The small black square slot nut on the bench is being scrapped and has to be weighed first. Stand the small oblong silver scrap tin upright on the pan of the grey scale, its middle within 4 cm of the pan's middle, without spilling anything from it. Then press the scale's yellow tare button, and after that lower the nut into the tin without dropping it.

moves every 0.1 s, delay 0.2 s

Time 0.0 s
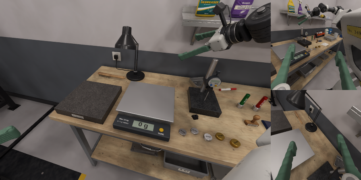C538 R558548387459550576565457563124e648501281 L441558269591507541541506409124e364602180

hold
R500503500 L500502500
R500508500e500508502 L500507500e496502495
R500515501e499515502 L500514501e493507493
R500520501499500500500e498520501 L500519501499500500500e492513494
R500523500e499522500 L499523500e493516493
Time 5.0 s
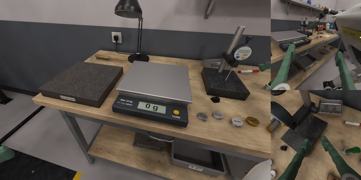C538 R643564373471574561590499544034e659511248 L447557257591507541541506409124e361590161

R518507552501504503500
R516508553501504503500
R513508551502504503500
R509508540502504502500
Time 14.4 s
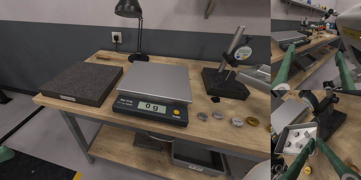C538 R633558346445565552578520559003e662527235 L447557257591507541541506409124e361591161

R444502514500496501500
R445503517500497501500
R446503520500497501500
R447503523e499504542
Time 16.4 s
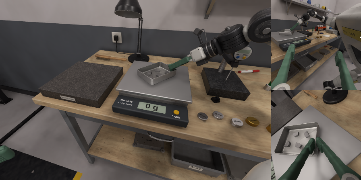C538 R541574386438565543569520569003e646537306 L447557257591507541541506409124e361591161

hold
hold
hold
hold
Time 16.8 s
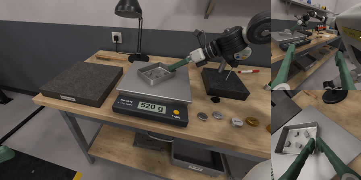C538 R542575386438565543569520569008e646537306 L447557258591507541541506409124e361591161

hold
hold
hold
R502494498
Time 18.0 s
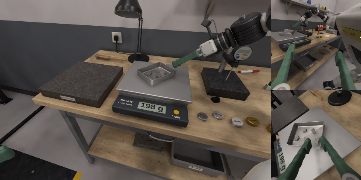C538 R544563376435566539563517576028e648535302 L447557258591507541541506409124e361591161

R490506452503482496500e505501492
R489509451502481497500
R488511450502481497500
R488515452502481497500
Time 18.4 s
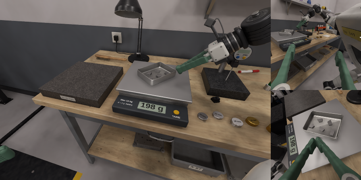C538 R541563358432569527544508590000e651535297 L447557258591507541541506409124e361591161

R489517455502481497500
R490521458502482497500
R492525463502484497500
R494528472501487498500
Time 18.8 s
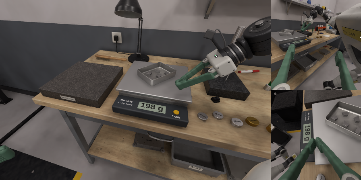C538 R536569337430571511518503598000e653535294 L447557258591507541541506409124e361591161

R496528481500490499500
R498525490500494500500
R499520496
R500514499
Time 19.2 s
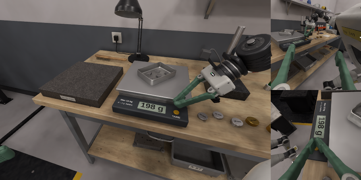C538 R533580325432573499499500600000e653535293 L447557258591507541541506409124e361591161

R500509500
hold
R500503500500500499500
hold
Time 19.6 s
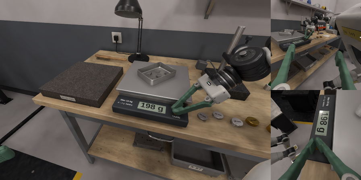C538 R533586324431573498497500600000e654535292 L447557258591507541541506409124e361591161

hold
R501495500
R502486500499501500500
R506477501499503502500
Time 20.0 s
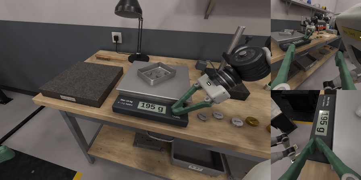C538 R533586324432573498497500600000e653535293 L447557258591507541541506409124e361591161

R511472502499506504500e508502480
R519474504498510506500e514502465
R526479506497514506538
R532486507496517506500
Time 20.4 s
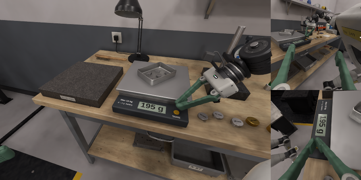C538 R536578324430571500502501600000e655535288 L447557257591507541541506409124e361591161

R535491508497518505500
R536496509497518503500e508503451
R536498511497518501500e505504460
R536501512496519499500e503502467
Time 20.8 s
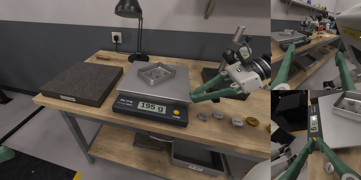C538 R548571327426566514525507597011e662535267 L447557258591507541541506409124e361591161

R535502512496519498500e501499473
R533502511496518497500
R531502512496518497500
R529503513496519496500
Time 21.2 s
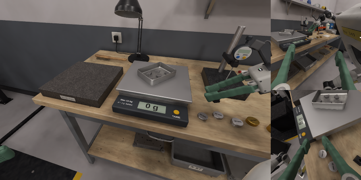C538 R564571332432567531550511586038e664536251 L447557257591507541541506409124e361591161

R527503513496518495500
R525504513495518494500e500490507
R523504513495518494500
R521506514496518493500
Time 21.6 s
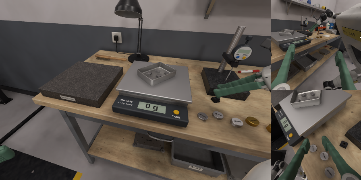C538 R576572337446572543571513569038e663532247 L447557258591507541541506409124e361591161

R519508514496518493500
R517510514496517493500e496478522
R515512514496517493500e495474524
R514515514497517493500e493476528
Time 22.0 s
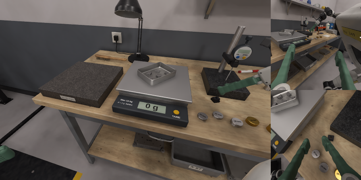C538 R586574343465580549588510547038e663527253 L447557258591507541541506409124e361591161

R512516514497516494500e492479530
R510515512498513495500e492484527
R507512509499509496500e492489522
R504506505500505497500e496494513
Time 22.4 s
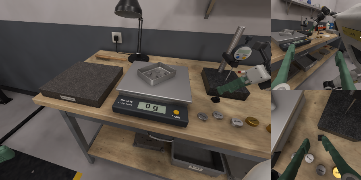C538 R592580349484585551597504524038e660517264 L447557258591507541541506409124e361591161

R502502501500502499500
hold
hold
R500505502e498496500
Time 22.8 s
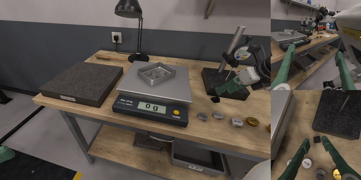C538 R594584351492586551599500515038e658514270 L447557258591507541541506409124e361591161

R500512505e496492502
R500518506e496495505
R500520506500500500500
R499519506
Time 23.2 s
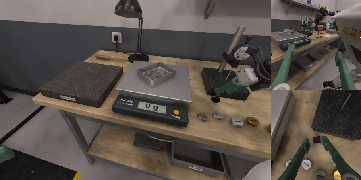C538 R594586352492586551599500515038e658512270 L447557258591507541541506409124e361591161

R499517505
R500513503
R500508502
R500503501
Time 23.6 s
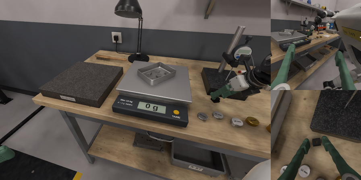C538 R593594355492586551599500515038e657514273 L447557258591507541541506409124e361591161

hold
hold
R500500500500500500462
hold
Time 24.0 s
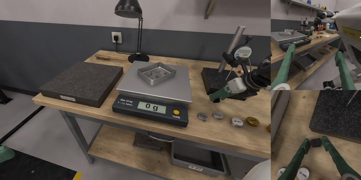C538 R594596355492586551599500515038e657514274 L447557258591507541541506409124e361591161

hold
hold
hold
hold
R500498500
